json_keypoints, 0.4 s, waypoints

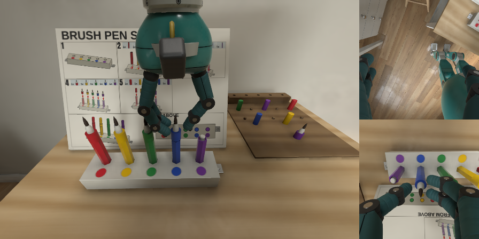R 350 -103 138, -1 -1 -100, 34 94 -1, 20, tips 0 -19 146, 12 19 147, -12 18 146. L 313 358 418, 0 -1 -100, 1 -100 1, 126, tips 0 75 145, 12 -74 147, -12 -74 147. Base. Head -24 37. Camera 188 -36 277, 73 -33 -60, -41 -91 0
{"right": {"points": [351.5, -101.7, 258.4, 343.6, -122.0, 138.7, 357.4, -84.2, 138.2], "thumb": [0.0, -19.1, 145.7], "index": [11.5, 18.8, 146.6], "middle": [-11.5, 17.7, 146.3]}, "left": {"points": [313.1, 358.4, 538.2, 313.7, 284.6, 418.6, 312.9, 430.7, 417.7], "thumb": [0.0, 75.1, 145.5], "index": [11.5, -74.1, 146.5], "middle": [-11.5, -74.1, 146.5]}, "base": [0.0, 0.0, 0.000], "head": [-0.420, 0.640]}

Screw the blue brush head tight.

{"right": {"points": [354.1, -102.0, 258.5, 363.1, -120.7, 138.6, 342.8, -85.3, 138.5], "thumb": [0.0, -19.0, 145.7], "index": [11.5, 19.2, 146.2], "middle": [-11.5, 18.1, 146.2]}, "base": [-0.1, -0.2, 0.000]}
